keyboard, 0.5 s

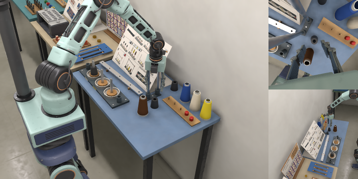R 107 1015 1327, 2 100 8, 98 0 -22, 60. Base. Camera 1151, 0 62 79, 100 0 0

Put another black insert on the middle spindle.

> d3 f39 s2
